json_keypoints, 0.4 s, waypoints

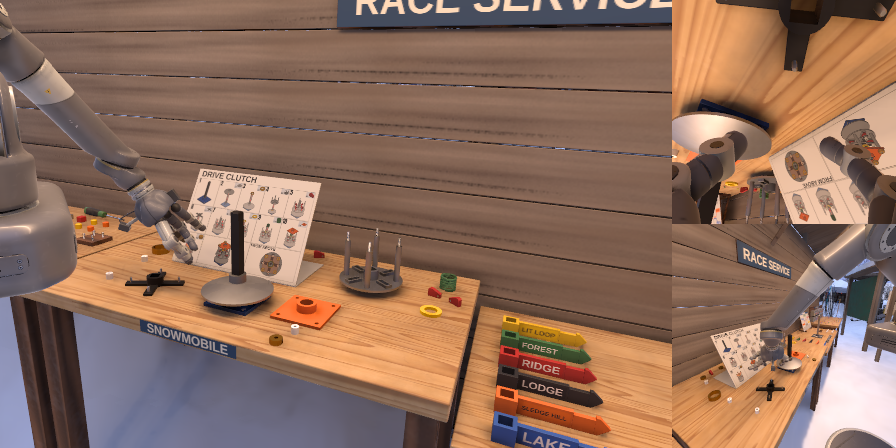R 441 466 102, 51 -23 -83, 41 91 1, 70, tips 0 -48 176, 30 121 160, 0 46 178, -30 121 160. Base. Camera 138 -654 496, 54 80 -27, 83 -55 5
{"arm": {"points": [378.9, 492.7, 201.2, 422.2, 424.5, 101.6, 459.1, 506.8, 102.1], "thumb": [0.0, -47.9, 175.8], "index": [30.3, 121.5, 159.9], "middle": [0.0, 45.6, 178.2], "ring": [-30.3, 121.5, 159.9]}, "base": [0.0, 0.0, 0.000]}

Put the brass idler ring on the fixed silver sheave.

{"arm": {"points": [343.5, 608.7, 193.2, 410.9, 565.1, 93.3, 411.3, 655.2, 94.9], "thumb": [0.0, -48.3, 175.8], "index": [30.3, 125.0, 156.4], "middle": [0.0, 46.0, 178.2], "ring": [-30.3, 125.0, 156.5]}}
